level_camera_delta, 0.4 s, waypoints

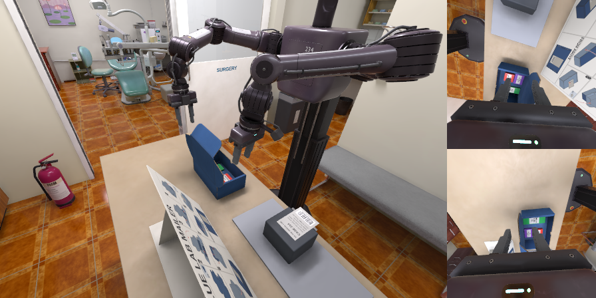R -152 398 781, 11 98 -18, 85 0 53, 45. L 69 396 530, -12 99 10, -74 -2 -68, 45. Base. Camera 635, 1 57 82, 100 -2 0

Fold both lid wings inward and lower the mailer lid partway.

R497502501500500500500 L444503480507522502500 B500500499
